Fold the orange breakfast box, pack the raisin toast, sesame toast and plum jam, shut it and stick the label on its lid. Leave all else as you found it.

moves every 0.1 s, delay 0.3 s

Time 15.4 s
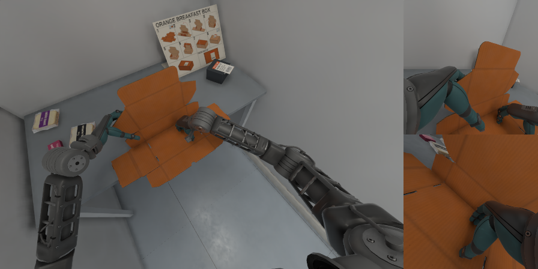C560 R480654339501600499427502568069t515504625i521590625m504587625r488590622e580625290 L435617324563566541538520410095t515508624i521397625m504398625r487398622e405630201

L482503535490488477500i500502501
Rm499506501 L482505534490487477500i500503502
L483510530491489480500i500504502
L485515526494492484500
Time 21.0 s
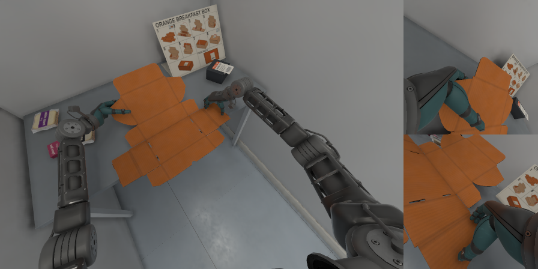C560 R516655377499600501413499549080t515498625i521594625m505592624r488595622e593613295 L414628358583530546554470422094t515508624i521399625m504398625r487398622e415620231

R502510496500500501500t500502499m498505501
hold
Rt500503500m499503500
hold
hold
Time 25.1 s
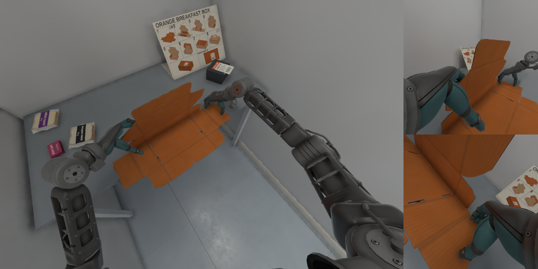C560 R517655377499600501413498549077t515502624i521594625m504594626r488595622e593614295 L442620314556578529514526404096t515508624i521393623m504398625r487398622e423641202

Rt501502501 L521516464496512513500i500505503
L519517470496511511500i500507503
Rt502501500 L515519475496509508500i500507503
Rt502500500 L512519479496507506500i499507502
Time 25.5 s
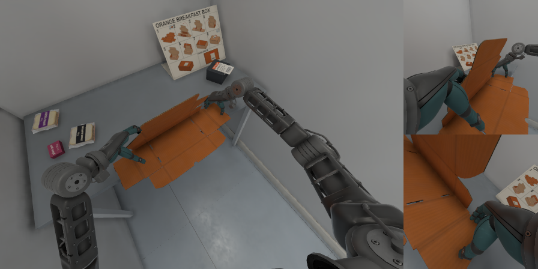C560 R517655377499600501413499549077t515502625i521594625m504595625r488595622e593614295 L448623303547586521498524403096t515508624i521392623m504397625r487398622e419641196

L510519482496505505500i499506502
Rt502500500 L509519485497504504500i499505502
Rt502499500 L509518486498504504500
Rt502499500 L507515488498503503500i500505501
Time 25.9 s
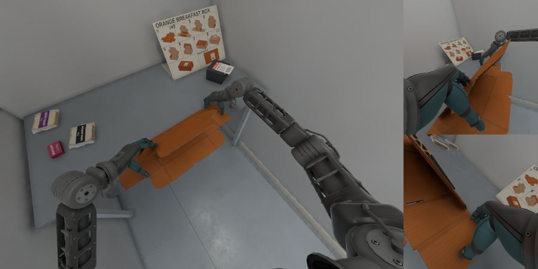C560 R516655377499600501413499549077t515502625i521594625m504594625r488595622e593614295 L453631294540591512486519403095t515508624i521397625m504398625r487398622e417641191

Rt502499500 L505509492
Rt502498500
hold
Rt502498500m500501501 Li501501500
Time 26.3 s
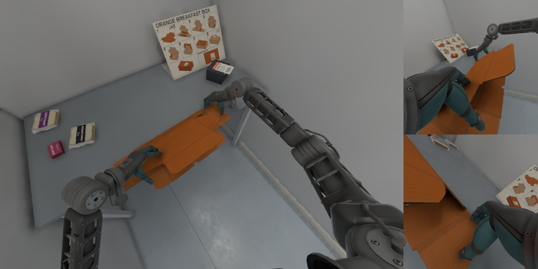C560 R516655377499600501413499549078t515501625i521594625m504594625r488595622e593614295 L456636291537592509481517403094t515508624i520400626m504398625r487398622e418642187

Li501500500
Rt502497500 Li501499499
Rm499502501
Li501498498
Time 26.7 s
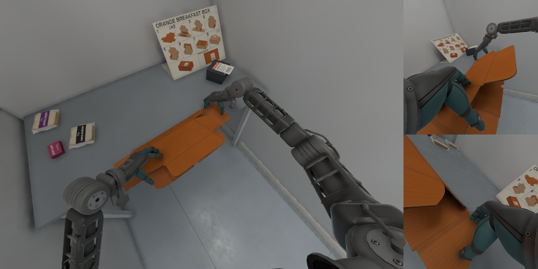C560 R516655377499600501413499549078t515501625i521594625m504594625r488595622e593614295 L456636291537592509481517403093t515508624i521401626m504398625r487398622e418642187

Li500498498
Rt502496499m499503501 Li500496497
Li500494497
Li501495497
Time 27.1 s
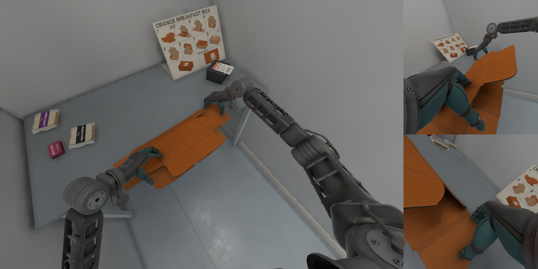C560 R516655377499600501413498549078t515501625i521594625m504593625r488595622e593614295 L456636291537592509481516403093t515508624i521401626m504398625r487398622e418642187

Li500497499
Li500502502m500501501
Rm499503501
Rt501496500m499504501
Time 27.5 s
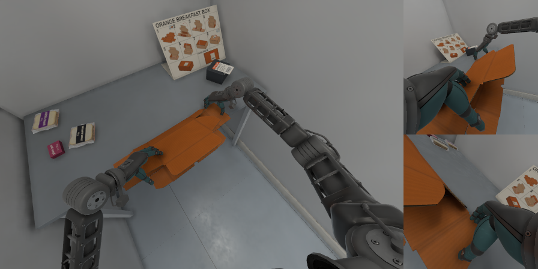C560 R516655377498600501413498549079t515500624i521594625m504594625r488595622e593614295 L456636291537592509481517403096t515508624i522395623m504397625r487398622e418642187

Lm500502501
Li500501500
hold
hold
hold
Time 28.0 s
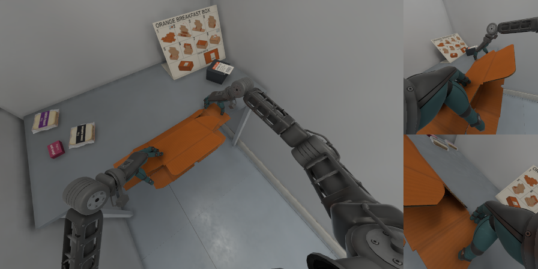C560 R516655377499600501413498549079t515500624i521594625m504594625r488595622e593614295 L456636291537592509481517403095t515508624i521398625m504398626r487398622e418642187

Rm500505501 Lm500502500
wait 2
Lm500502500
L500501498
Rm499505500
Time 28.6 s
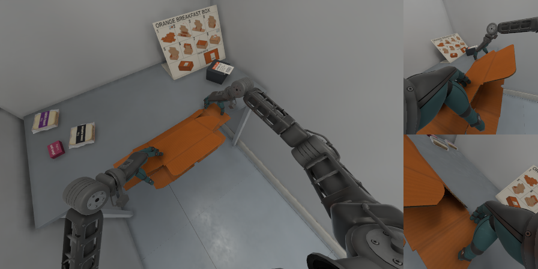C560 R516655377498600501413498549080t516499624i521594625m504594625r488595622e593614295 L456636291537592509481517403095t515508624i521398625m504398625r487398622e418642187

hold
Rt500499500
hold
hold
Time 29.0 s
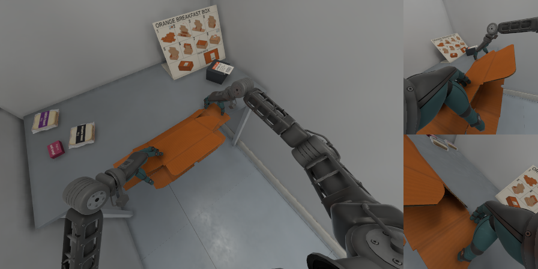C560 R517655377499600501413498549081t516498624i521594625m504594625r488595622e593614295 L456636291537592509481517403095t515508624i521398625m504398625r487398622e417641187

Rt500499500
Rm499504501 L500500499
Rt500499500 L496492505501498498500e503501508
Rt499500500 L490482512502495496500e503500514
L486474518503493494500i500501501
L484471522503492493500m500499500
L484476524503490491500i499501501
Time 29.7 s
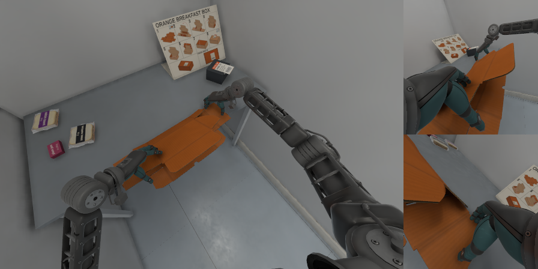C560 R517655377499600501413498549081t515498624i521594625m504595625r488595622e593614295 L454633293539591511485518403094t515508624i521398625m504399625r487398622e418642190

Rt500501500 L484481526504488489500
L484487526504486488500
L483489526504486488500
Rt500501500 L484492525502487488500
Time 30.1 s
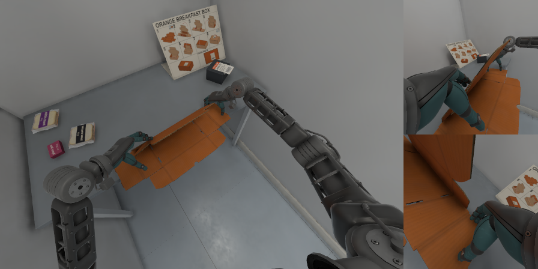C560 R517655377499600501413498549081t515498624i521594625m504595625r488595622e593614295 L448622304548585521500524403094t515508624i521399626m504399625r487398622e419641198

L486495523501487488500i501498499
Rt500502500m500503501 L489498521499488488500
L490500519498489488500e507499511
L489501518497490488500e498496509
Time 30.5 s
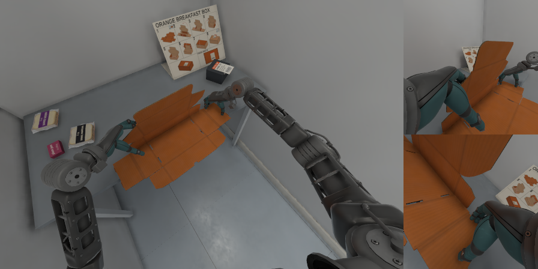C560 R517655377499600501413498549081t515498624i521594625m504595625r488595622e593614295 L442618315557576533522525406093t515508624i520401626m504399625r487398622e424641203

L489501517497490488500e498496508
L490502517497490488500e498496508
Rm499502502 L491501518497490488500e496496508
Rt499503501 L490502518497490488500e498496509
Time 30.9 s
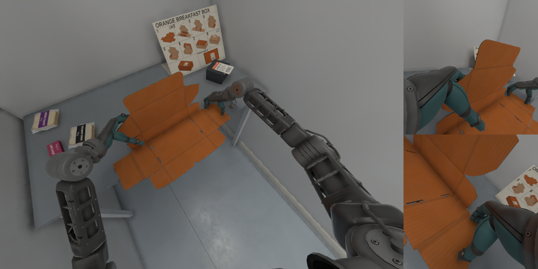C560 R517655377498600501413498549081t515498624i521594625m504595625r488595622e593614295 L438618323563567539539516409092t515508624i521403627m504399625r487398622e425640207

L490501516497490488500e499496509
L494501510498493492500e499497505
Rm500502501
hold
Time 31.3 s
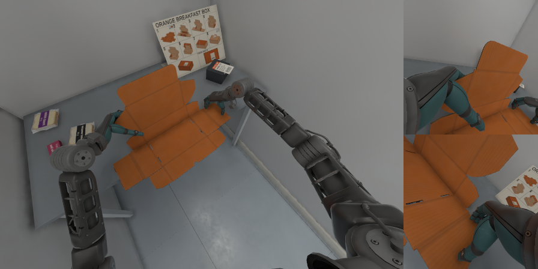C560 R517655377498600502413497549081t515498624i521594625m504595626r488595622e593614295 L434618331568557546553504415092t515508624i521403627m504399625r487398622e424639211

Rt499504501 L500500499
Rm500502500
Rt499503500 L492500493t500489500i500504499m500510500r500509500
Rt500507501i500497501m500499500 L475501481499501502500t500488500i500505499m500512500r500511500
Rt500514501i500493501m500497500 L459501470498501504500t500490500i500506499m500512500r500510499
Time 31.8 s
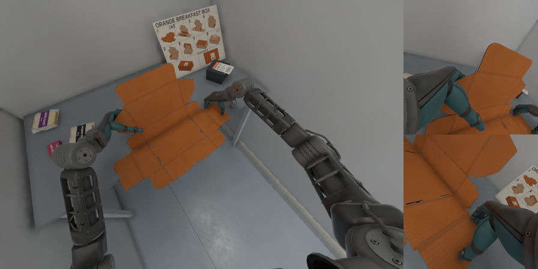C560 R517655377498600501413498549081t515499625i521594625m504595626r488595622e593614295 L434618333568556547556502417092t515508624i521403627m504399625r487398622e424638211

Rt500519501i500490501m500495500 L452500465497501506500t500490500i500507499m500512500r500511500
L461500471497501505500t500496500i500509500m500505500r500505500
Rt500517500i500494500 L479501483t500496500i500508500m500505500r500505500
Rt500511500i500496500 Lt500497500i500504500r500504500
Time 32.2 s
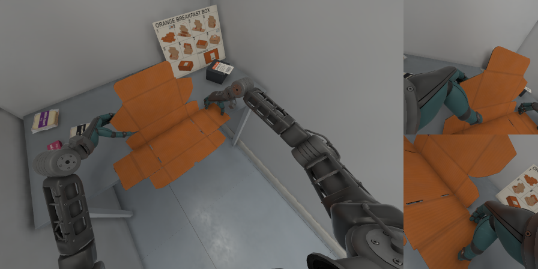C560 R517655377499600501413499549077t515500625i521591626m504595625r488595622e593614295 L420618323566560545555503416068t515495625i521410626m504413625r488411622e416637204

Rt500506500i500499500 Li500502500
Rt500502500i500501500m500501500 Lt500501500i500500499r500502500
Rt500499500i500502500 Lt501495499i500504499m500503499
Rt500498500i500503500 Lt500498500i500501500m500501500
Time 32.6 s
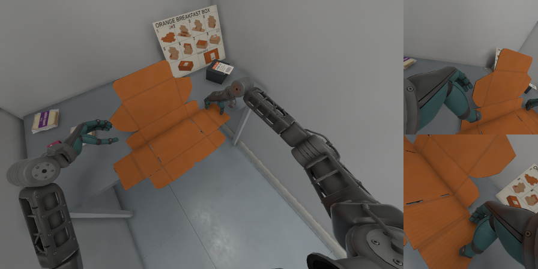C560 R517655377499600500413499549069t515506625i521589626m504591625r488595622e592613295 L415618319565562544554503416057t515490625i521418626m504418626r488417622e413636201

Rt500497500m500502500 Lt500493499i500504500m500502499
Rt500496500i500504499 Lt500501500i500498500m500499500
L500501497
hold
Rt500496500
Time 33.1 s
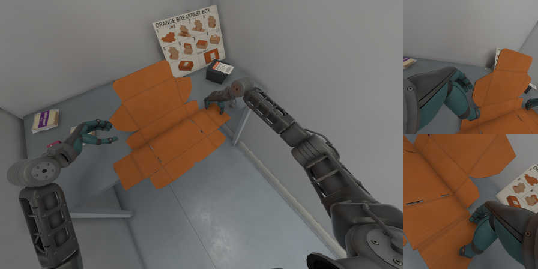C560 R517655377499600500413499549071t515506625i521590626m504593625r488595622e593614295 L415618319565562544554503416050t515485624i521421625m504420625r488418622e413636201

Ri500501500
hold
Le509504505
Le517507510
L501501499e522508512
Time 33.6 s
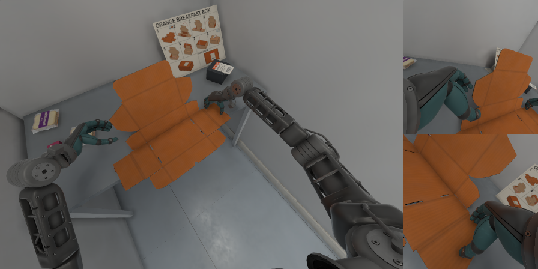C560 R516655377500600500413500549073t515505625i521593625m504592625r488595622e592613295 L415618319565562544554503416054t515488624i521418625m504419625r488418622e413637201

Le515505508
hold
hold
L492504482499503506500
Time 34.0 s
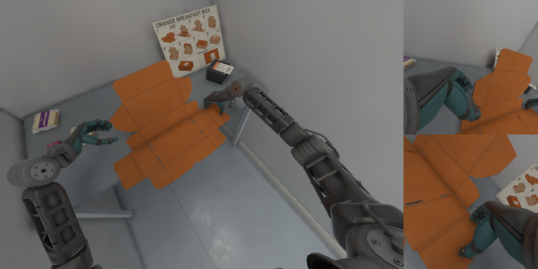C560 R516655377500600500413500549073t515505625i521593625m504592625r488595622e592613295 L415618319565562544554503416054t515488624i521418625m504419625r488418622e420639205

L486507467498507513500
L494512460497511520500
L510515463498514522500
L522518465498516524500
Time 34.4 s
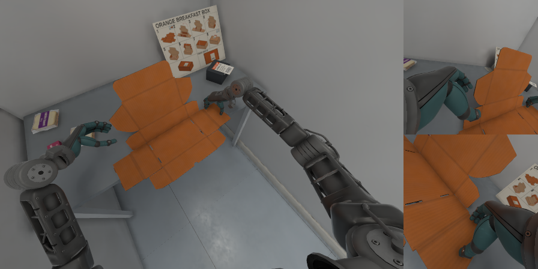C560 R516655377500600500413500549073t515505625i521593625m505592625r488595622e592613295 L412620314561568541550506414054t515488624i521418625m504419625r488418622e417639200

L523518465498516524500
L523518468498517524500
L524518475498518522500
L529517495498521520500
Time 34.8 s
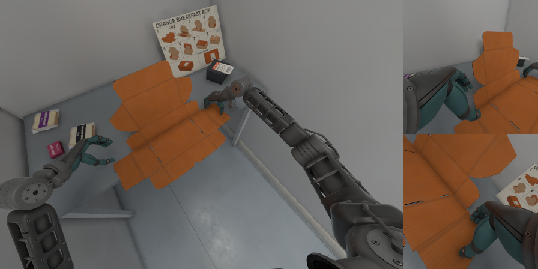C560 R516655377500600500413500549073t515505625i521593625m504593625r488595622e592613295 L417626299543586528528517405054t515488624i521418625m504419625r488418622e412639187

L533516515498523517500
L535516532498524515500e497493543
L536516538497525513500e502492551
L537516540497525513500e505490555
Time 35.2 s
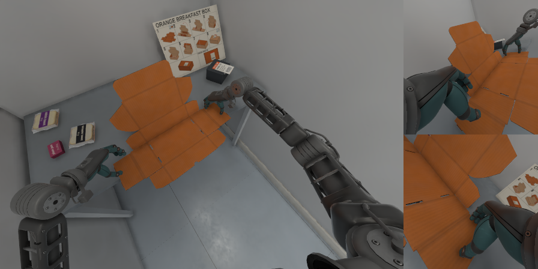C560 R516655377500600500413500549073t515505625i521593625m504593625r488595622e592613295 L427633296523596517495519402054t515488624i521418625m504419625r488418622e408636186

L537515540498525513500
L538516540498525513500
L537516539498525513500
L532519536498522512500
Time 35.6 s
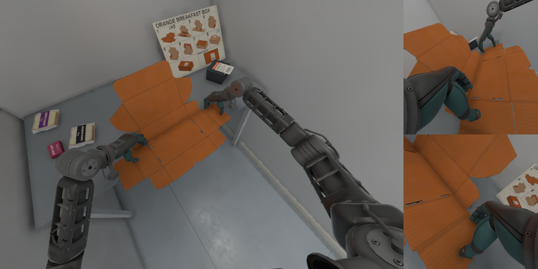C560 R516654377500600500413500549073t515504625i521593625m504592625r488595622e592613295 L441640312509599508458511410054t515488624i521418625m504419625r488418622e410632207

L526523531498518510500
L515528523499511506500
L505529515500505502500
R502512495 L495521510500502500500
